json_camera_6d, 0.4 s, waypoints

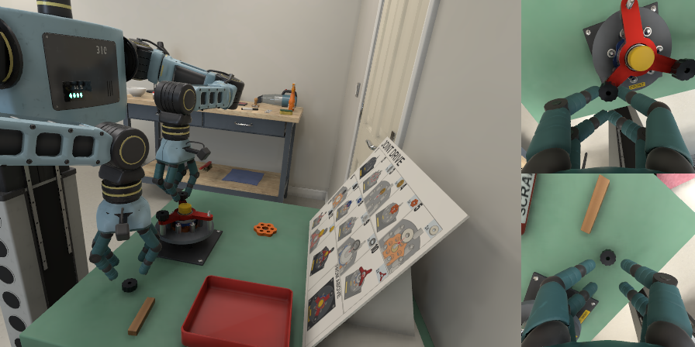R -239 163 542, -9 94 34, -92 6 -38, 33, tips 19 -25 131, 19 25 131, -19 24 131, -19 -24 131. L -202 44 719, -9 93 34, -47 26 -84, 19, tips 18 18 130, 19 -18 130, -19 -6 127, -19 5 126. Base. Camera 403, 9 -94 -34
{"right": {"position": [-0.239, 0.163, 0.542], "rotation": [0.376, 0.350, -0.858, -0.923, 0.056, -0.381], "gripper": 0.033, "thumb": [0.019, -0.025, 0.131], "index": [0.019, 0.025, 0.131], "middle": [-0.019, 0.024, 0.131], "ring": [-0.019, -0.024, 0.131]}, "left": {"position": [-0.202, 0.044, 0.719], "rotation": [0.879, 0.238, -0.413, -0.468, 0.264, -0.843], "gripper": 0.019, "thumb": [0.018, 0.018, 0.130], "index": [0.019, -0.018, 0.130], "middle": [-0.019, -0.006, 0.127], "ring": [-0.019, 0.005, 0.126]}, "base": [0.000, 0.000, 0.000]}

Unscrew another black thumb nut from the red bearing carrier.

{"right": {"position": [-0.239, 0.163, 0.542], "rotation": [0.376, 0.349, -0.858, -0.923, 0.055, -0.382], "gripper": 0.033, "thumb": [0.019, -0.025, 0.131], "index": [0.019, 0.025, 0.131], "middle": [-0.019, 0.024, 0.131], "ring": [-0.019, -0.023, 0.131]}, "left": {"position": [-0.202, 0.049, 0.703], "rotation": [0.909, -0.068, 0.412, 0.409, 0.347, -0.844], "gripper": 0.005, "thumb": [0.018, 0.012, 0.128], "index": [0.019, -0.009, 0.127], "middle": [-0.019, -0.003, 0.125], "ring": [-0.019, 0.003, 0.125]}, "base": [0.000, 0.000, 0.000]}
